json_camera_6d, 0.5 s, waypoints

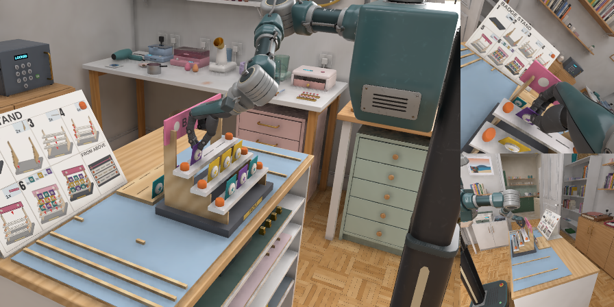R -79 -24 1098, -22 85 48, -87 -40 30, 0, tips 15 41 124, 24 54 125, 7 54 126, -10 43 56, -22 42 51. Base. Camera 624, 4 -91 -40
{"arm": {"position": [-0.079, -0.024, 1.098], "rotation": [-0.443, 0.351, -0.825, -0.868, -0.396, 0.298], "gripper": 0.000, "thumb": [0.015, 0.041, 0.124], "index": [0.024, 0.054, 0.125], "middle": [0.007, 0.054, 0.126], "ring": [-0.010, 0.043, 0.056], "little": [-0.022, 0.042, 0.051]}, "base": [0.000, 0.000, 0.000]}

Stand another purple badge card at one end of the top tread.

{"arm": {"position": [-0.079, -0.024, 1.098], "rotation": [-0.443, 0.353, -0.824, -0.868, -0.398, 0.297], "gripper": 0.012, "thumb": [0.015, 0.034, 0.124], "index": [0.024, 0.062, 0.125], "middle": [0.007, 0.062, 0.125], "ring": [-0.010, 0.042, 0.059], "little": [-0.022, 0.041, 0.053]}, "base": [0.000, 0.000, 0.000]}
